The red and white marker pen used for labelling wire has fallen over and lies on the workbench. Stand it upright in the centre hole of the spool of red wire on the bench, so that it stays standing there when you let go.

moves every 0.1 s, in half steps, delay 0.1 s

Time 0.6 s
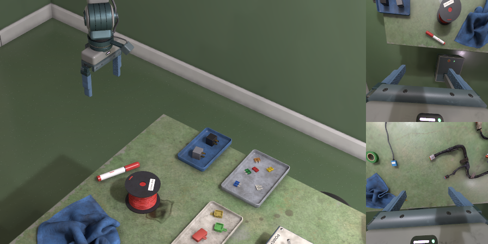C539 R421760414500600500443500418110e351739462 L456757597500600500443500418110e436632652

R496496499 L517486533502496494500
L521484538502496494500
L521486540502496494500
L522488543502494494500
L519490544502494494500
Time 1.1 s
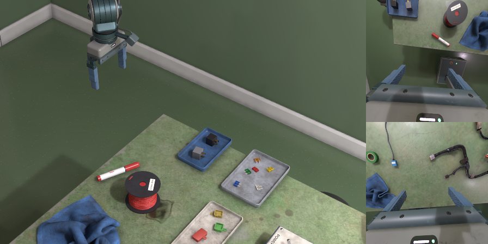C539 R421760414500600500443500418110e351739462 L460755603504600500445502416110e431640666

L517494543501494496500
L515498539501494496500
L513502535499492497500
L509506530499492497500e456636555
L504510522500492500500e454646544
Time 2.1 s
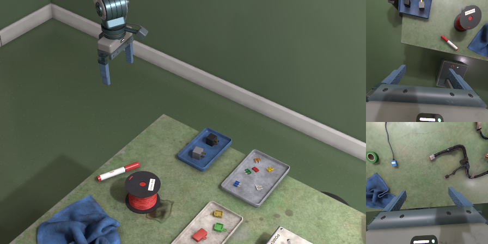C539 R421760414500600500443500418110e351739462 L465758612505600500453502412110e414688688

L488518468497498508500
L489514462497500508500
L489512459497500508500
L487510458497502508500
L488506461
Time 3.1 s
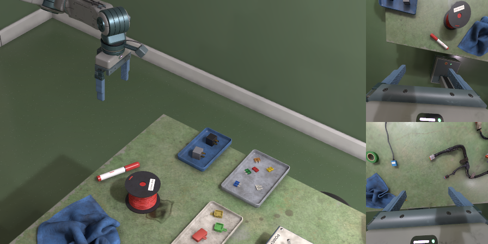C539 R421760414500600500443500418110e351739462 L462763599497600497453495412110e410730671

hold
hold
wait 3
L496496499
L493494500
hold
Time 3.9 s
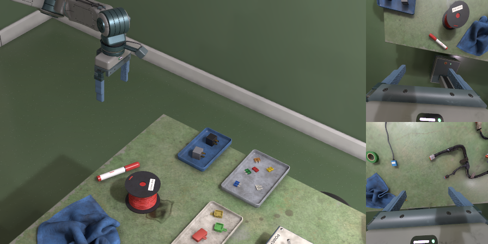C539 R421760414500600500443500418110e351739462 L462763598496600496452495412110e410732669

hold
hold
hold
L503510492498492503460
L510524485496482507460
L519544472492470512460
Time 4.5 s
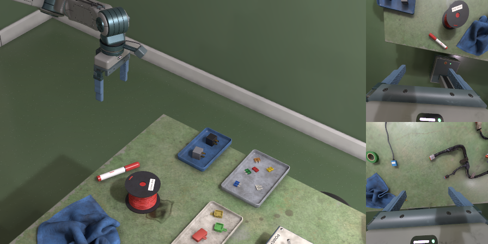C539 R421760414500600500443500418110e351739462 L462763598496600496453495412110e410732669

L526560464488462514500
L529570459489456517460
L532576459491454518470
L532576459494452520500
L529578459496452521500
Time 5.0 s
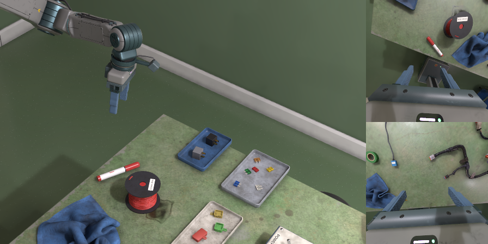C539 R421760414500600500443500418110e351739462 L466773593489599489473486405070e409743658

L528578461499454523500
L524578463502456526500
L522578467503456528500
L518580469506458531500
L514580471508460532500
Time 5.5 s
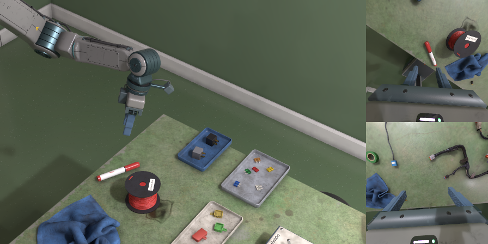C539 R421760414500600500443500418110e351739462 L473790585476595482510483402046e410752642

L511580473511462531500
L505580474511460531500
L501580477509460530500
L497572483507464526500
L494558487504472519500
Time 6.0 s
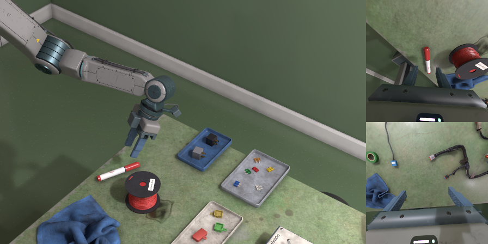C539 R421760414500600500443500418110e351739462 L476807580461590478538494408046e413755627

L496536492502482511500
L495518497
hold
hold
hold
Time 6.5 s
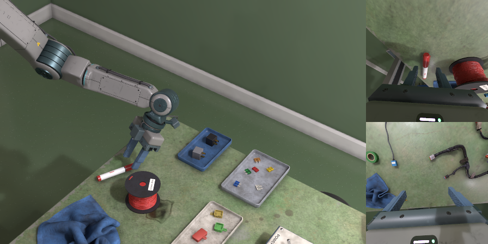C539 R421760414500600500443500418110e351739462 L475815578456586475550500413046e414756623

L494506501
L494516501501500498500
L493524503
L493528503
L494524501
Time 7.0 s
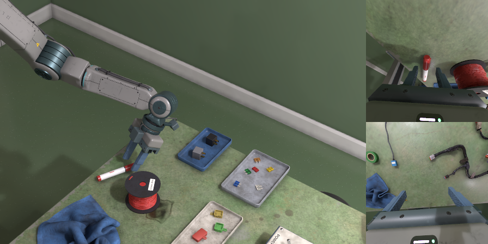C539 R421760414500600500443500418110e351739462 L475818578457587475550500414046e414756622

L494520501
hold
hold
hold
L497498501500500500468
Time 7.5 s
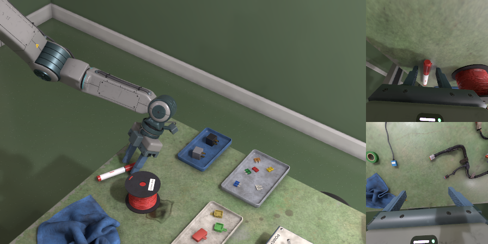C539 R421760414500600500443500418110e351739462 L475821578457587475550500414046e414756621

hold
hold
L498496499
hold
hold
hold
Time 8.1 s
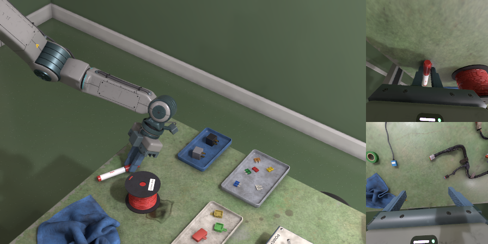C539 R421760414500600500443500418110e351739462 L475821579457587475550500414019e414756621

L497496501500500500495
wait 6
L499480497504500491500
L501460496508502481500
L502432494513504470500
L502412489516506462500
L506400484517506456500
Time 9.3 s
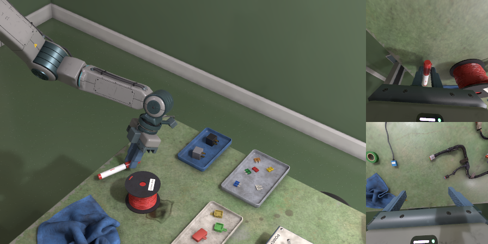C539 R421760414500600500443500418110e351739462 L475815578466592479549499413019e411758624

L509398479519506453500
L514402476519506453500
L516406472519506453500
L518410469519506453500
L519416464521508451500
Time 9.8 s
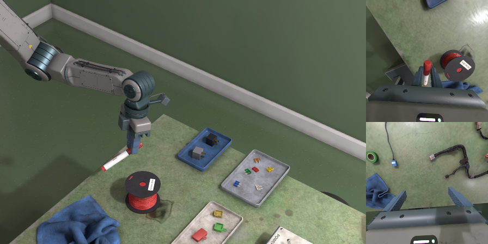C539 R421760414500600500443500418110e351739462 L478799574492599491545496411019e406760626

L520420463521508451500
L518426462521508451500
L518432459521506451500
L518440459521506451500
L517446456521506451500
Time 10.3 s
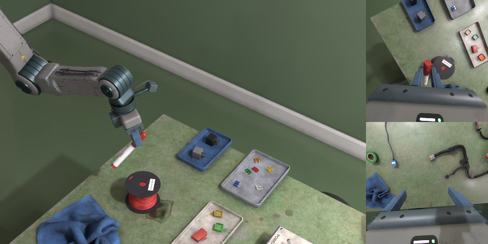C539 R421760414500600500443500418110e351739462 L482784567524597504539494408019e401765615

L517450456521506451500
L516456455521506451500
L513462456522506450500
L511472455523506451500
L511478455523506451500
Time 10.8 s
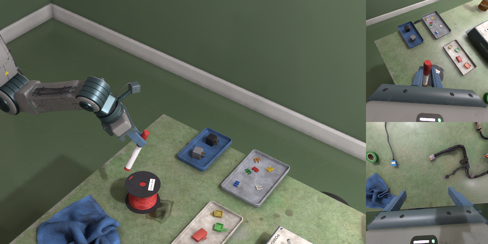C539 R421760414500600500443500418110e351739462 L486775558554583515533495406019e390770599

L511488455521508451500
L507498457519508453500
L502508465518508459500
L496512473513506466500
L494510484
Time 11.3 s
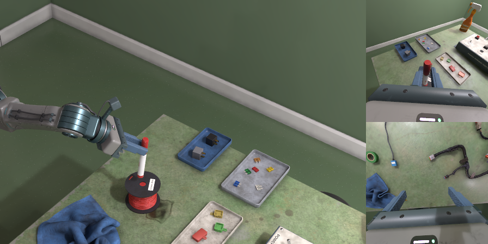C539 R421760414500600500443500418110e351739462 L488774549579557522528500404019e375772586

L496506492503502488500
hold
L499500502501500498500
hold
hold
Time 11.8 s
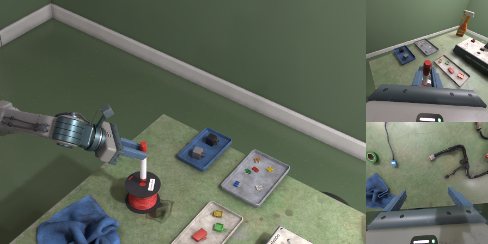C539 R421760414500600500443500418110e351739462 L487775548583551523526500404019e369773584

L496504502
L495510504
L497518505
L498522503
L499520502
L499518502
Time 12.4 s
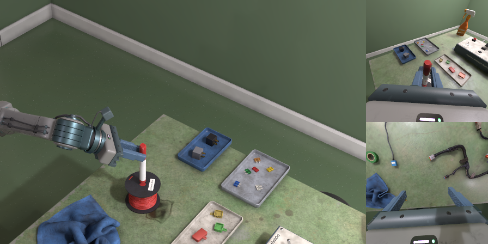C539 R421760414500600500443500418110e351739462 L487778548583551523527500404019e369773585

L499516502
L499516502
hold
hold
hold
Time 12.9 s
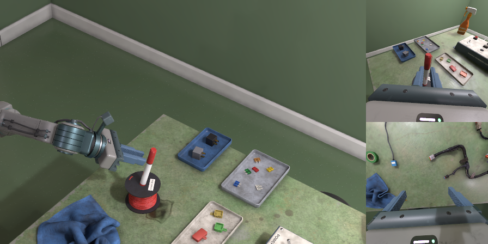C539 R421760414500600500443500418110e351739462 L487782548583551523526500404014e368774586

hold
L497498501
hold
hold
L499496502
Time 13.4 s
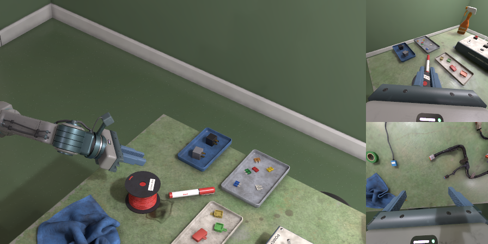C539 R421760414500600500443500418110e351739462 L487782548583551523526500404014e368774586

hold
L505500503499500502532
L520510506498500511500
L539522509494500520500
L562534512492500531500
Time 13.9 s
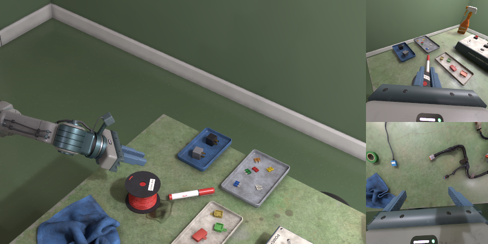C539 R420760414500600500443500418110e351739462 L488782548582552523526500404014e369773586

L577544515489500538500
L586548519487500544500
L588552520488502547500
L586554519487502549500
L582556518487502549500
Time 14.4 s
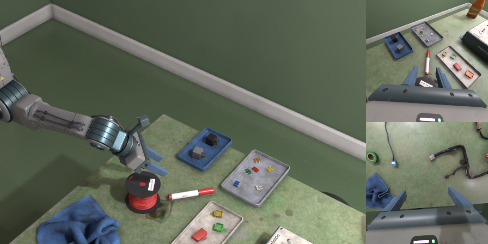C539 R421760414500600500443500418110e351739462 L502791551567571519526501403046e391769591

L578560516485500548500
L571568516486500546500
L563578513486500546500
L550580512487500544500
L532570509489500538500
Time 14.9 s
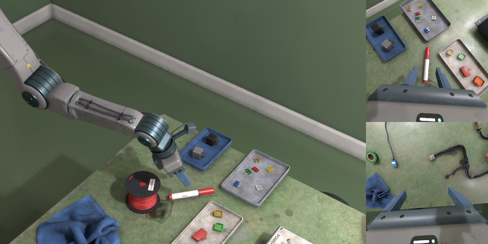C539 R421760414500600500443500418110e351739462 L517803553544589512526500403046e415756590

L514554504491500528500
L502532504494500516500
L496514502497500508500
hold
hold
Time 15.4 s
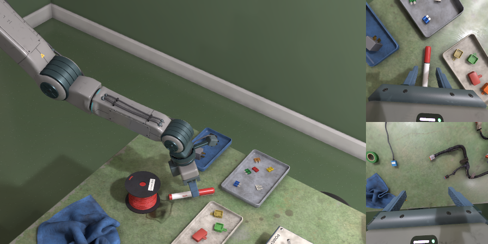C539 R421760414500600500443500418110e351739462 L522816555524597506526500403046e427744586

hold
hold
L497506501
L496516499500502500500
L496524499
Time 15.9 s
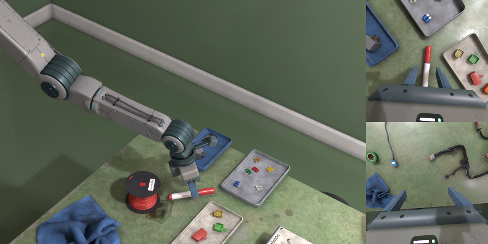C539 R421760414500600500443500418110e351739462 L522816555523597506526500403046e427744586

L496526499
L497522501
L497518501
hold
hold
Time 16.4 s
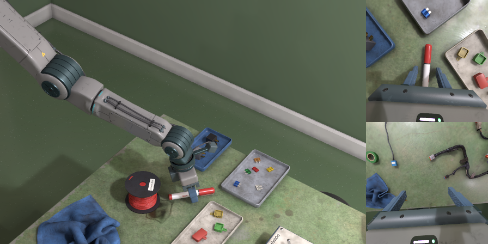C539 R421760414500600500443500418110e351739462 L522822555523597506525500403046e428742585

hold
L497496501500500500467
hold
hold
hold
